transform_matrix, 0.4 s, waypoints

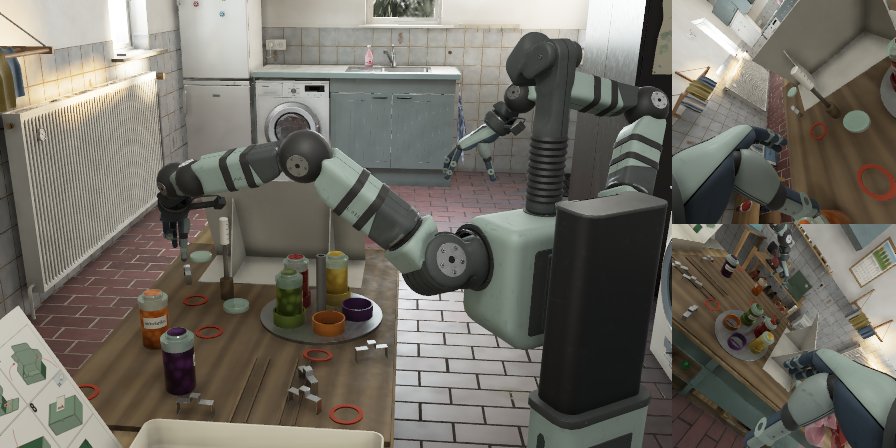R 353 -58 333, 0 0 -100, 63 78 -1, 81, tips 13 -10 103, 18 89 104, 3 90 105, -11 90 102. L 513 560 205, 1 0 -100, -99 10 -1, 74, tips 12 4 104, 20 -83 106, 6 -83 106, -8 -34 55. Base. Camera -886 874 720, 85 -41 -31, -44 -90 0
right matrix: -0.775 0.632 -0.003 0.353 0.632 0.775 -0.005 -0.058 -0.001 -0.006 -1.000 0.333; gripper: 0.081; thumb: 0.013 -0.010 0.103; index: 0.018 0.089 0.104; middle: 0.003 0.090 0.105; ring: -0.011 0.090 0.102
left matrix: -0.103 -0.995 0.010 0.513 -0.995 0.103 0.000 0.560 -0.001 -0.010 -1.000 0.205; gripper: 0.074; thumb: 0.012 0.004 0.104; index: 0.020 -0.083 0.106; middle: 0.006 -0.083 0.106; ring: -0.008 -0.034 0.055
base: 0.000 0.000 0.000

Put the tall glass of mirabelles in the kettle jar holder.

left matrix: -0.141 -0.990 0.009 0.487 -0.990 0.141 0.000 0.627 -0.002 -0.009 -1.000 0.178; gripper: 0.075; ring: -0.009 -0.034 0.055
